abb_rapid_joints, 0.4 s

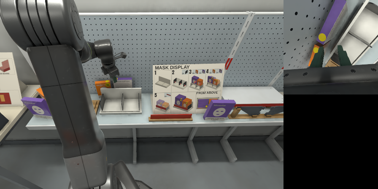R joints 25 30 84 -4 49 68, 529 -298 185, 25 -17 -95, -97 -1 -25, 33. Torso joints 385. Base. Head -36 42. Camera -101 -50 653, 60 -43 -67, -59 -81 0
MoveAbsJ [24.5,29.8,83.7,-3.9,49.0,68.0], vmax, fine, tool0;
g_MoveTo 32.8;
Set_torso [385.3];
Set_base [0.0,0.0,0.0];
Set_head [-36.0,42.3];

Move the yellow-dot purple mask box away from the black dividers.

MoveAbsJ [29.1,31.3,82.0,-2.8,45.5,89.9], vmax, fine, tool0;
Set_base [0.0,-0.1,0.0];
